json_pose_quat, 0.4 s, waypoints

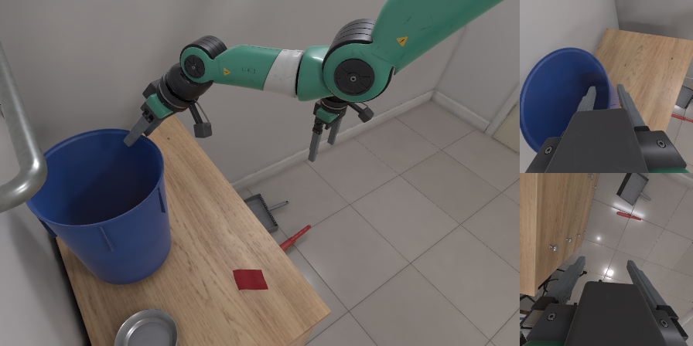R 273 36 132, 0 0 -100, 0 -100 0, 80. L 500 412 273, 53 32 -78, 23 -95 -22, 40. Base. Camera -8 660 747, 41 -53 -74, -75 -66 6
{"right": {"position": [0.273, 0.036, 0.132], "rotation": [0.000, -1.000, 0.000, 0.000], "gripper": 0.080}, "left": {"position": [0.500, 0.412, 0.273], "rotation": [0.142, -0.941, -0.080, -0.296], "gripper": 0.040}, "base": [0.000, 0.000, 0.000]}

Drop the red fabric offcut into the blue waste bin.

{"left": {"position": [0.422, 0.395, 0.313], "rotation": [0.122, -0.909, -0.153, -0.369]}}
